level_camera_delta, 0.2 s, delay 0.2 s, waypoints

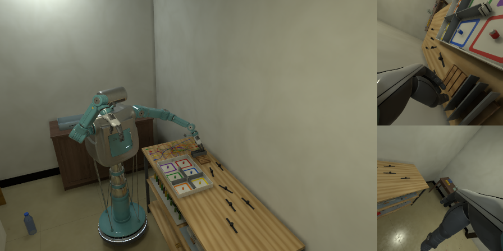R -403 767 1333, 0 100 0, 73 0 -68, 96, tips 15 -12 123, 21 106 124, 4 106 125. L 148 1309 2064, 31 94 15, -43 0 90, 12, tips 15 -33 125, 21 -60 125, 4 -60 125. Base. Camera 1406, 1 46 89, 100 -3 0

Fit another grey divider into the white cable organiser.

R500500500 L501517501500500500500t500500500i500500500m500500500 B500500500
